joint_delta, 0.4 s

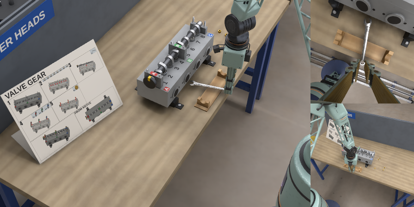R joints 25 31 137 0 11 -40, 495 -217 41, 0 0 -100, 25 -97 0, 17. Torso joints 120. Camera 59 1106 1438, 35 -58 -74, -86 -51 0

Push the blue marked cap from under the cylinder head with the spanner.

R450508473507517652483
